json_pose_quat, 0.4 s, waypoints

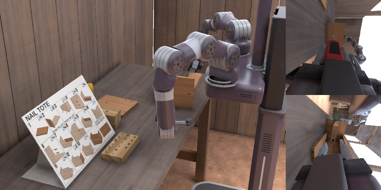R 309 -350 849, -12 99 -9, -34 5 94, 40. L 272 248 889, 30 -94 -17, -13 -22 97, 46. Base. Camera -168 1684 1663, 32 -85 -42, -93 -36 0
{"right": {"position": [0.309, -0.350, 0.849], "rotation": [0.074, -0.166, 0.719, 0.670], "gripper": 0.040}, "left": {"position": [0.272, 0.248, 0.889], "rotation": [0.625, 0.763, 0.046, 0.160], "gripper": 0.046}, "base": [0.000, 0.000, 0.000]}

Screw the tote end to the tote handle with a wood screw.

{"right": {"position": [0.276, -0.351, 0.842], "rotation": [-0.023, -0.028, 0.713, 0.700]}, "left": {"position": [0.237, 0.148, 0.840], "rotation": [0.702, 0.711, 0.025, 0.031], "gripper": 0.036}}
